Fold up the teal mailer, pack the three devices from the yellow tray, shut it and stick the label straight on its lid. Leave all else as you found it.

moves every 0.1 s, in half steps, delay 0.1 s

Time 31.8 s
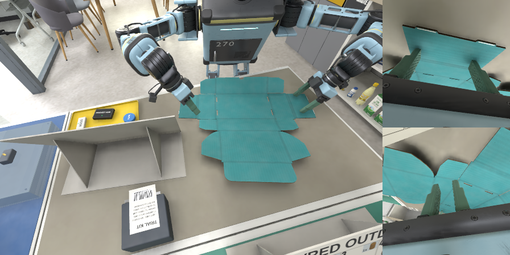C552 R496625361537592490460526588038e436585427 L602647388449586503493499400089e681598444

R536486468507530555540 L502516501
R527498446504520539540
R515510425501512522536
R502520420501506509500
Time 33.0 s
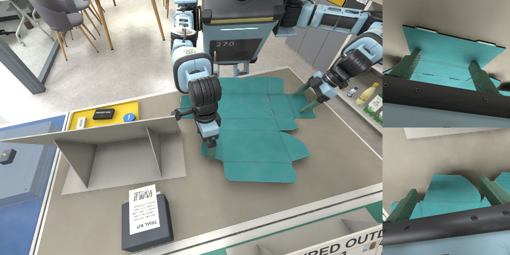C552 R500636330500599490472510596110e486589411 L602647388449586503493499400089e681598444

R501502498
hold
hold
R501548496 L502522501
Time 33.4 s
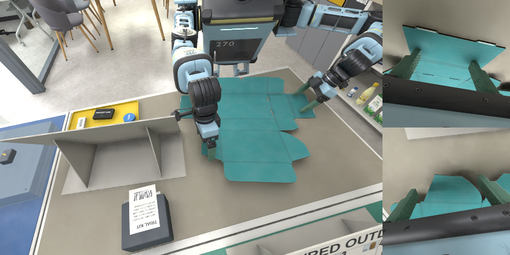C552 R500636330500599490472510595110e485589411 L602647388449586503493499400089e681598444

R499588497 L502528501
R499572510504500501500
R502520526508500501500
R504464533509500497500
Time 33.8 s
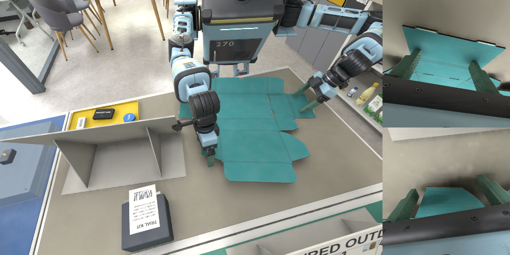C552 R500648331499600490472509596110e481594411 L602647388449586503493499400089e681598444

R506424538511498493500
R513408542511498487500 L500528500
R518412548510496482500e453452516
R519418555506496481500e435454524
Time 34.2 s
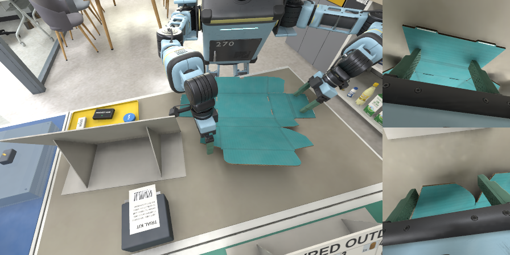C552 R500635339505600496473505596110e471587412 L602647388449586503492499400089e681598444

R519422561502496482500
R519428568500498481500
R518438572502498482500
R516446577501498484500
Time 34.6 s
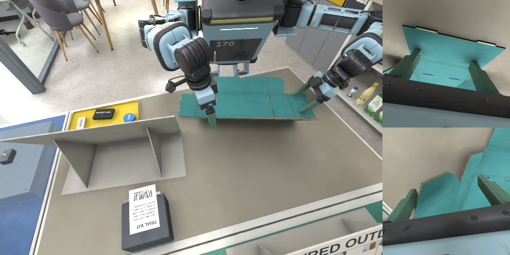C552 R504616355521598498473508596110e452577420 L602647388449586503492499400089e680598444

R516454584500498487500
R514466589499496489500
R511478592501492492500e442494540
R507488591504486495500e454492535
